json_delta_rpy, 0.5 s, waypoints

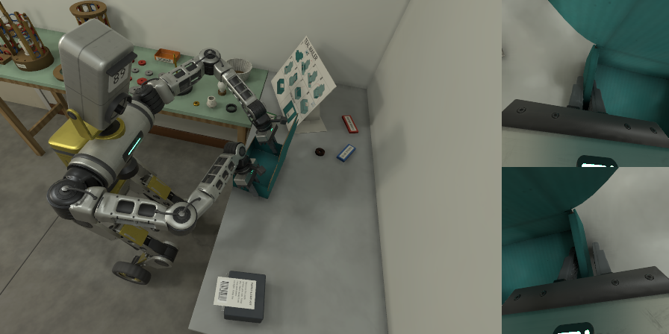R 514 90 28, 46 -7 -88, -14 -99 0, 26. L 544 314 40, 49 -6 -87, -14 -99 -1, 9. Base. Camera 571 -484 907, -10 61 -79, 97 24 7

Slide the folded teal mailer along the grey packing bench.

{"right": {"position": {"x": 2.0, "y": 0.8, "z": 10.4}, "rotation": {"roll": -0.2, "pitch": -2.1, "yaw": 0.0}}, "left": {"position": {"x": 0.4, "y": 0.1, "z": -0.3}, "rotation": {"roll": 0.2, "pitch": 0.2, "yaw": -0.1}, "grip": 0.05}, "base": {"forward": 0.0, "left": -0.1, "turn_left": 0.0}}
